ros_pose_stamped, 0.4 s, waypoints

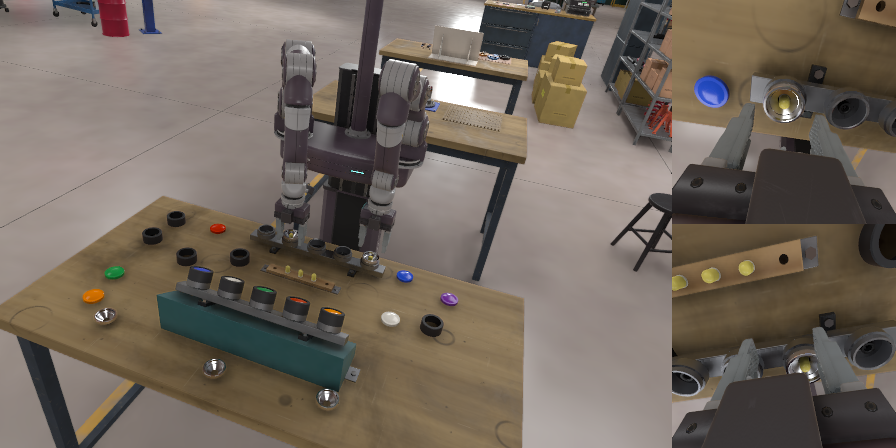R 332 -65 935, -1 0 -100, 0 -100 0, 60. L 280 181 957, 1 0 -100, 0 -100 0, 61. Base. Camera 1452 397 1752, -82 -24 -53, -33 94 10
right_pose: {position: {x: 0.3318, y: -0.0650, z: 0.9352}, orientation: {x: 1.000, y: -0.001, z: -0.005, w: 0.002}}
right_gripper: {position: 0.0604}
left_pose: {position: {x: 0.2800, y: 0.1809, z: 0.9572}, orientation: {x: 1.000, y: 0.000, z: 0.005, w: 0.001}}
left_gripper: {position: 0.0607}
base: {forward: 0.0000, left: 0.0000, turn_left: 0.000}

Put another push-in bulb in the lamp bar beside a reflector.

right_pose: {position: {x: 0.4073, y: -0.0368, z: 0.9147}, orientation: {x: 1.000, y: -0.001, z: -0.003, w: 0.001}}
right_gripper: {position: 0.0305}
left_pose: {position: {x: 0.2810, y: 0.1812, z: 0.9610}, orientation: {x: 1.000, y: 0.000, z: 0.003, w: 0.001}}
base: {forward: 0.0000, left: -0.0001, turn_left: 0.000}
